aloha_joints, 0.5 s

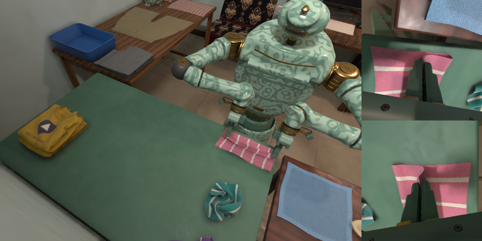R joints 105 30 -100 133 -157 108 161, 454 -85 798, 41 1 -91, -91 0 -41, 2. L joints 97 40 -93 137 91 -112 43, 458 133 798, 41 0 -91, 91 0 41, 2. Torso joints 168. Base. Camera 1053 -38 1541, -57 -29 -77, -49 87 3
[1.697, 0.705, -1.621, 2.386, 1.587, -1.962, 0.753, 0.02, 1.834, 0.517, -1.754, 2.325, -2.747, 1.881, 2.816, 0.02, 0.168, 0.000, 0.000, 0.000]

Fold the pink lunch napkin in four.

[1.661, 0.703, -1.652, 2.410, 1.515, -1.973, 0.790, 0.04, 1.810, 0.507, -1.789, 2.340, -2.807, 1.888, 2.849, 0.05, 0.168, 0.000, 0.000, -0.001]
